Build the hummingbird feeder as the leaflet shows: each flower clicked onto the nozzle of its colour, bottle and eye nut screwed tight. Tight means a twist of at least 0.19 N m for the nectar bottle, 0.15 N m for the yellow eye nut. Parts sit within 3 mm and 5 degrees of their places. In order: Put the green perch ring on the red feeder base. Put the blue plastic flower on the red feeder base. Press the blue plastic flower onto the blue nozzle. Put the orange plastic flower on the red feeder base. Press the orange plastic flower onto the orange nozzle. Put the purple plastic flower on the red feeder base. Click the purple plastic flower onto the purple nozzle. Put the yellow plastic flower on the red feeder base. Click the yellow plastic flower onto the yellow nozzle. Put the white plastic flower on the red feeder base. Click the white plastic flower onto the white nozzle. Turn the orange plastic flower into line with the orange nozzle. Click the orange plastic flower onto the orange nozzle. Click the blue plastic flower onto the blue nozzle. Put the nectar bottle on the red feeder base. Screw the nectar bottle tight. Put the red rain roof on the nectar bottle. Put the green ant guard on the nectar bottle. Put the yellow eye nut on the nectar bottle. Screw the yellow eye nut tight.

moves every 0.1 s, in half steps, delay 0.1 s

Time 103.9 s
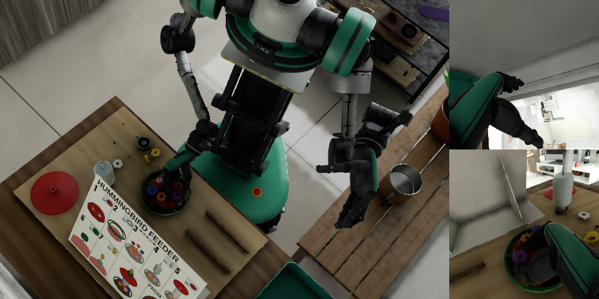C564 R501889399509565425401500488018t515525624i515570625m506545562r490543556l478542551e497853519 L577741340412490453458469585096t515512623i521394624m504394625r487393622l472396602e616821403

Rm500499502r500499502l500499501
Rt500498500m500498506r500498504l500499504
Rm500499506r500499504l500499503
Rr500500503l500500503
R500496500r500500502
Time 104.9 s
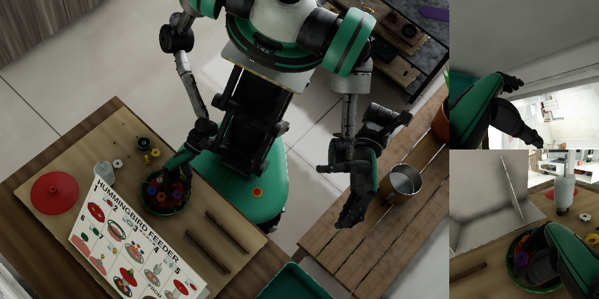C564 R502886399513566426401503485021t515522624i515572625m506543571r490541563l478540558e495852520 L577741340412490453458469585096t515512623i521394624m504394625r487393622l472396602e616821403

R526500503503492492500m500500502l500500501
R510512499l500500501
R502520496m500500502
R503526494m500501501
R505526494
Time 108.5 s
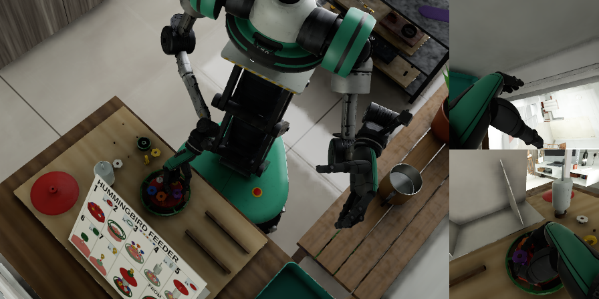C564 R501886399507566425401499489013t515527624i516567625m507544563r490541557l478541552e497853519 L577741340412490453458469585096t515512623i521394624m504394625r487393622l472396602e616821403

hold
R500508500r500501499
R502516500500500502500
R502518500
R502516500
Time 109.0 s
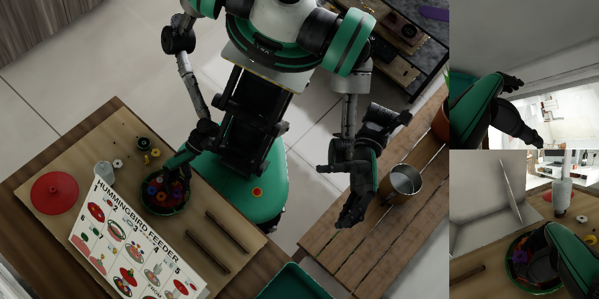C564 R501888399507566425401498489014t515527624i516567625m507545562r490542556l478541551e498853519 L577741340412490453458469585096t515512623i521394624m504394625r487393622l472396602e616821403

hold
hold
hold
Rt501508498i501492498
Rt500499500i500499500
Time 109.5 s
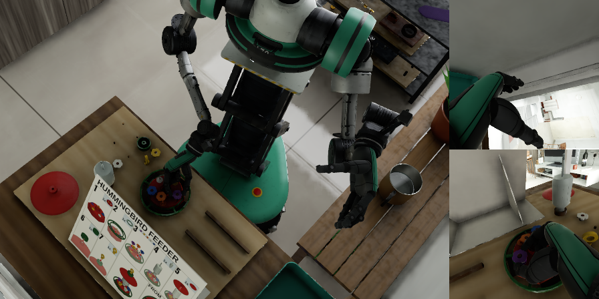C564 R501889399507566425401498489014t515527624i516567625m507545562r490542556l478541551e498853519 L577741340412490453458469585096t515512623i521394624m504394625r487393622l472396602e616821403

Ri500501500
Rt500499500i500502500
Rt500499500i500502500
Rt500497500i500502500
Ri500502500
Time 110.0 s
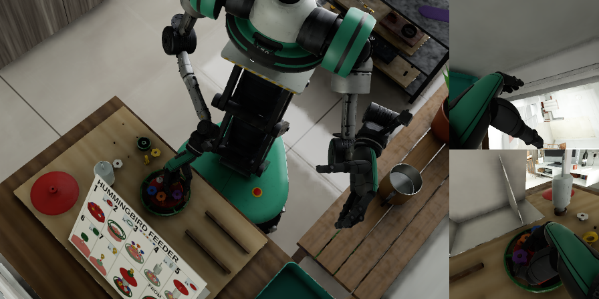C564 R501889399507566425401498489018t515524624i515570625m507545562r490542556l478541551e498853519 L577741340412490453458469585096t515512623i521394624m504394625r487393622l472396602e616821403

Rt500497500i500501500m500499504r500498502l500499502
R500498500m500499506r500498506l500499503
R500496500i500501500m500500506
R500490500500498498500m500500506l501499505
R502484500501494494500m500500505r500500502
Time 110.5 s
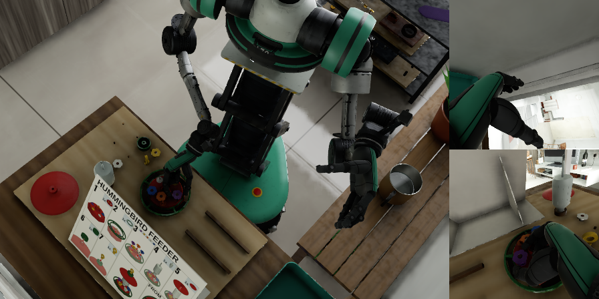C564 R501889399507566425401498489021t515522624i515572625m507544569r490540561l478540554e498853519 L577741340412490453458469585096t515512623i521394624m504394625r487393622l472396602e616821403

R512482501501488490500m499499504r500500502l501499504e479492508
R526484505501486488500r500500502l500500502e479494508
R528494505501488490500m500500502r500500502l500500502e489496507
R518510502501492494500r500500502
R506518497
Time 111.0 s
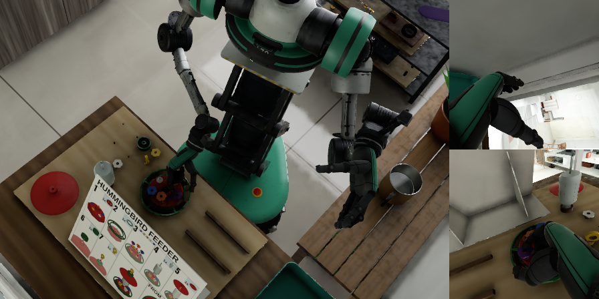C564 R506886400520566427402506480022t515521624i516573625m506543574r490540565l479539560e494852521 L577741340412490453458469585096t515512623i521394624m504394625r487393622l472396602e616820403

R503524494
R503526494
R502524496i498501500
R502512500i497502501
R501494506i497503501
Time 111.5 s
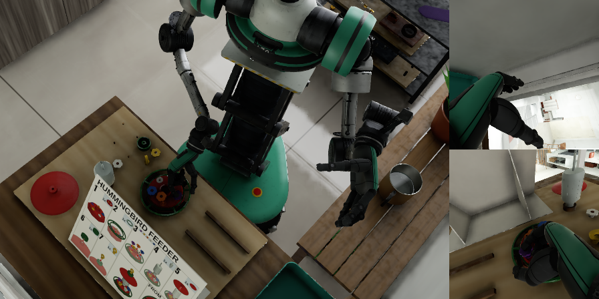C564 R506887399519565426402505479021t515521624i517570625m506544574r490540566l479539560e495852520 L577741341412490453458469586096t515512623i521394624m504394625r487393622l472396602e616821403

R489488505504504500500i497503501
R472494501501510506500i497502500
R468506495499512510500i498501500
R480520496499512510500i500499500
R492522499499510506500i501499500
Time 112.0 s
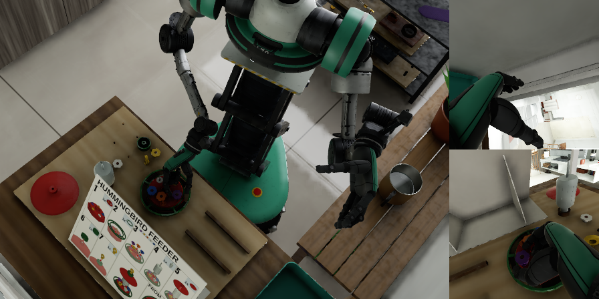C564 R501888399510566426401500486022t515521624i514573626m507544574r490540566l479539560e496853519 L577741340412490453458469585096t515512623i521394624m504394625r487393622l472396602e616821403

hold
hold
R500500500
hold
Rt500504500i500494500
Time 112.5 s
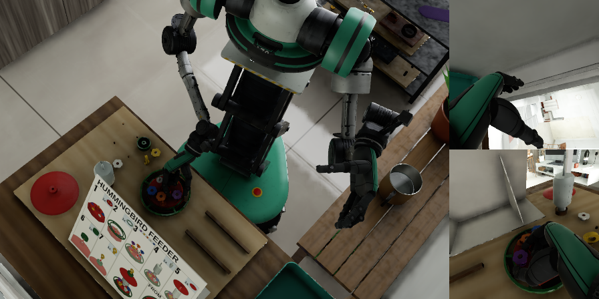C564 R500890399508566426401499489022t515521624i515572626m507544574r490540566l479539560e498853519 L577741340412490453458469585096t515512623i521394624m504394625r487393622l472396602e616821403

hold
Rt500504500i500494500
Rt500501500i500496500
Rt501505499i501493498m500500499l500500499
Rt501512497i502487496m500500497r500500497l500500497
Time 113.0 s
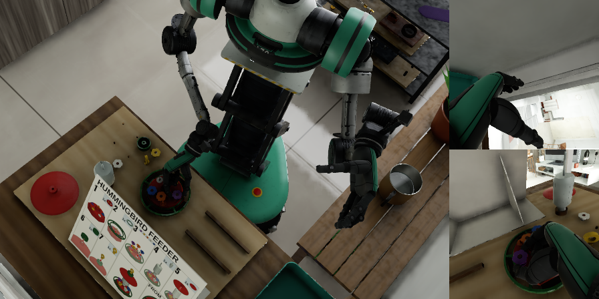C564 R500890399508566426401499489016t515524624i515567626m507544574r490540566l479539560e498853519 L577741340412490453458469585096t515512623i521394624m504394625r487393622l472396602e616821403

Rt501518495i502483494l501500497
Ri502484495m500500497r500500497
R500498500m500500497r500500497l501501498
R500494502m500500497l501500498e492498499
R500492502m500500497r500500497l500500498
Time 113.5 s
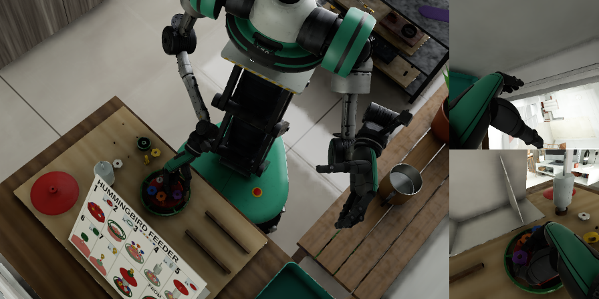C564 R500889399508566426401499489014t515525624i515565625m507544569r490540561l479540555e497853519 L577741340412490453458469585096t515512623i521394624m504394625r487393622l472396602e616821403

Rm500500497r500500497l500500498
hold
R502498500500500502500m500500497r500501498l500501498
hold
R500500500m500500497r499501498l500501498
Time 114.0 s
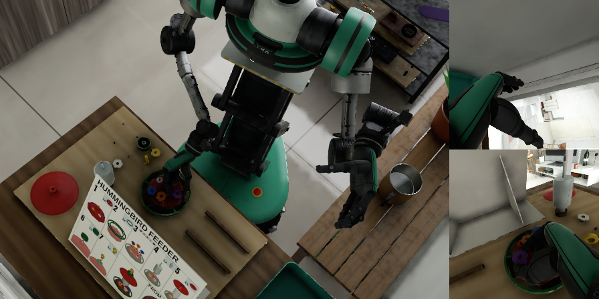C564 R501888399507566426401498489014t515525624i515565625m507544565r491541558l479540553e497853519 L577741340412490453458469585096t515512623i521394624m504394625r487393622l472396602e616821403

R500494500
R500482500
R500480500m500501499r500502499l500501499
hold
hold
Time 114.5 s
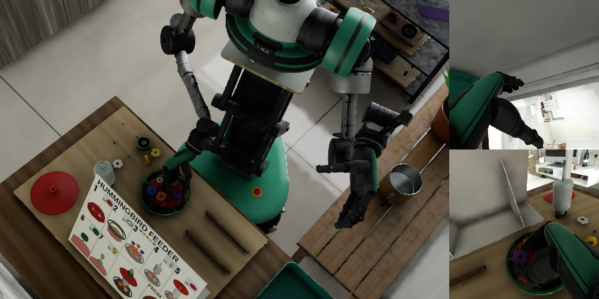C564 R501886399508566426401498489015t515525624i515565625m507545563r490542556l478542551e497853519 L577741340412490453458469585096t515512623i521394624m504394625r487393622l472396602e616821403

hold
R500506500500500498500
R500512502502500496500
R500516502
R500516500500500498500
R500512500
